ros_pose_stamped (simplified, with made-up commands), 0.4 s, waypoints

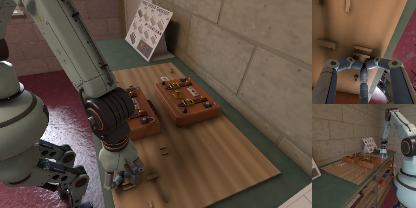R 142 -511 10, 0 -1 -100, -81 59 -1, 10, tips 0 -13 131, 12 7 131, -11 6 131. Base. Camera 22 -775 503, 52 57 -63, 75 -66 3
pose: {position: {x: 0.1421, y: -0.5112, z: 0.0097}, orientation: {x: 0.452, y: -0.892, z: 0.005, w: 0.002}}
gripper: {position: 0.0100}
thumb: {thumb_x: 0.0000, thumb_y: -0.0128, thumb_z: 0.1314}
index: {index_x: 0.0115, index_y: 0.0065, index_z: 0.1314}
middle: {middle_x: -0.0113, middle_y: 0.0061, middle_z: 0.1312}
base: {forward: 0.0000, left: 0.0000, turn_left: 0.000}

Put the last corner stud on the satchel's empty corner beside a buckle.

pose: {position: {x: 0.1449, y: -0.5044, z: 0.0374}, orientation: {x: 0.468, y: -0.884, z: 0.005, w: 0.001}}
gripper: {position: 0.0000}
thumb: {thumb_x: 0.0000, thumb_y: -0.0064, thumb_z: 0.1272}
index: {index_x: 0.0025, index_y: 0.0016, index_z: 0.1254}
middle: {middle_x: -0.0024, middle_y: 0.0012, middle_z: 0.1255}
base: {forward: -0.0001, left: 0.0000, turn_left: 0.000}
